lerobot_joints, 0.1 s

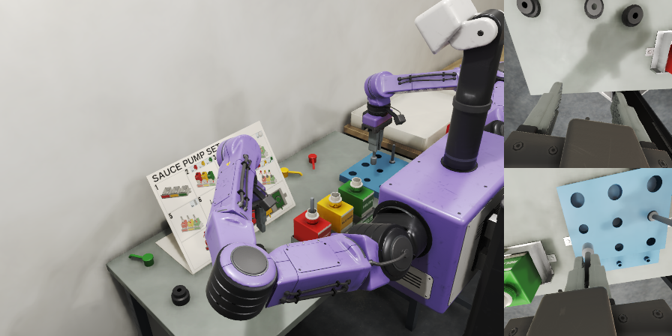R joints 129 73 53 118 -48 -104 75, 435 -320 154, 0 0 -100, -2 -100 0, 9. L joints 153 72 42 127 -33 -111 68, 387 290 219, 0 0 -100, -26 -97 0, 68. Torso joints 718. Base. Camera -245 817 925, 63 -56 -54, -69 -72 -7
{"right_j1.pos": 129.4, "right_j2.pos": 73.4, "right_j3.pos": 53.1, "right_j4.pos": 118.3, "right_j5.pos": -47.7, "right_j6.pos": -104.2, "right_j7.pos": 75.0, "right_grip.pos": 9, "left_j1.pos": 152.8, "left_j2.pos": 72.2, "left_j3.pos": 41.7, "left_j4.pos": 126.6, "left_j5.pos": -33.5, "left_j6.pos": -110.7, "left_j7.pos": 67.9, "left_grip.pos": 72, "t1.pos": 717.5, "forward.pos": 0.0, "left.pos": 0.0, "turn_left.pos": 0.0}

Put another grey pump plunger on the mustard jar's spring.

{"right_j1.pos": 130.4, "right_j2.pos": 66.2, "right_j3.pos": 57.1, "right_j4.pos": 120.9, "right_j5.pos": -41.5, "right_j6.pos": -104.5, "right_j7.pos": 83.8, "right_grip.pos": 6, "left_j1.pos": 152.9, "left_j2.pos": 72.2, "left_j3.pos": 41.7, "left_j4.pos": 126.6, "left_j5.pos": -33.4, "left_j6.pos": -110.7, "left_j7.pos": 67.8, "left_grip.pos": 72, "t1.pos": 717.0, "forward.pos": 0.0, "left.pos": 0.0, "turn_left.pos": 0.0}
